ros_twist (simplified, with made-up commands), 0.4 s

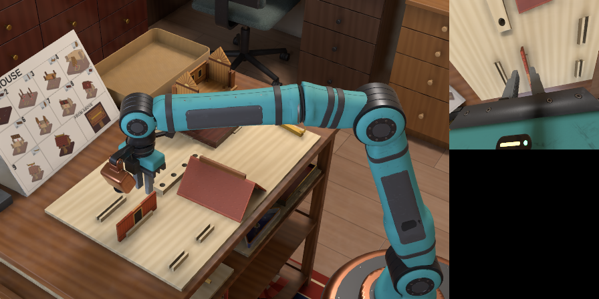R 662 452 977, 0 -1 -100, -100 3 0, 22. Base. Camera -159 1347 2116, 42 -64 -64, -83 -56 2

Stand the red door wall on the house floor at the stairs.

twist: {linear: {x: -0.003, y: 0.004, z: -0.030}, angular: {x: 0.00, y: 0.00, z: 0.02}}
gripper: {position: 0.022}
cmd_vel: {linear: {x: 0.000, y: 0.000}, angular: {z: 0.000}}
